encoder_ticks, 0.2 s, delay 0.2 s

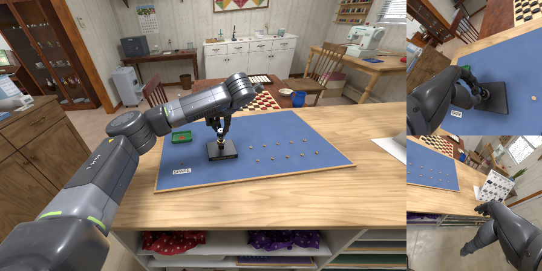R joints 9 130 28 120 111 -62 47, 429 -264 300, 0 0 -100, 100 0 0, 96, tips 15 -12 123, 21 106 124, 4 106 125, -13 107 122, -28 104 102. L joints 98 35 -77 82 50 -111 100, 624 285 127, 1 0 -100, -43 -90 0, 21, tips 15 -29 124, 23 -65 125, 6 -66 124, -10 -40 65, -21 -39 59. Torso joints 191. Base. Head 31 29. Camera 161 53 492, 66 46 -60, 52 -85 -8
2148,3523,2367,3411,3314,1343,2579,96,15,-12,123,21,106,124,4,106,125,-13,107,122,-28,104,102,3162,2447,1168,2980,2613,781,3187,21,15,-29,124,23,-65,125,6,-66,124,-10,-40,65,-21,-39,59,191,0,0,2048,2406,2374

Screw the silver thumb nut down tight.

2146,3524,2367,3413,3313,1345,2580,96,15,-12,123,21,106,124,4,106,125,-13,107,122,-28,104,102,3147,2575,1180,3107,2654,1016,2854,2,16,-48,119,22,-55,123,6,-57,122,-10,-40,61,-20,-40,55,192,0,0,2048,2406,2374
